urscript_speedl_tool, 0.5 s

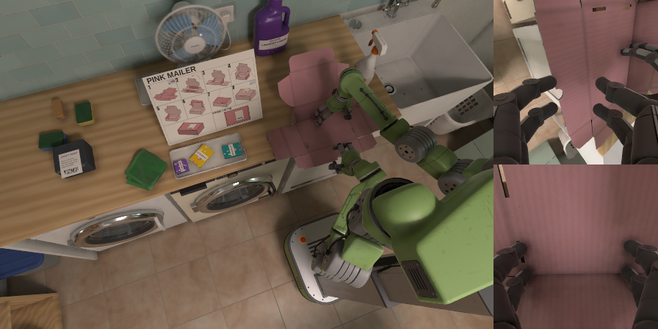R 392 1105 660, 0 100 0, -95 0 -32, 112, tips 18 -64 147, 18 64 146, -18 66 146, -18 -64 147. L 395 1069 460, -7 79 61, -9 -61 78, 44, tips 18 30 147, 18 -30 147, -18 -30 147, -18 30 146. Base. Camera 2021, 2 93 36, 100 -2 0

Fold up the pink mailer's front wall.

speedl(in_tool([0.000, 0.000, 0.000, 0.00, 0.00, 0.00]), a=5) # right
rq_move(30) # right
set_thumb([0.000, 0.000, 0.000]) # right
set_index([0.000, 0.000, 0.000]) # right
set_middle([0.000, -0.004, -0.001]) # right
set_ring([0.000, 0.000, 0.000]) # right
speedl(in_tool([0.000, -0.038, 0.049, 0.00, 0.00, 0.00]), a=5) # left
rq_move(165) # left
set_thumb([0.000, 0.000, 0.000]) # left
set_index([0.000, 0.000, 0.000]) # left
set_middle([0.000, 0.000, 0.000]) # left
set_ring([0.000, 0.000, 0.000]) # left
set_base([0.000, 0.000, 0.000])
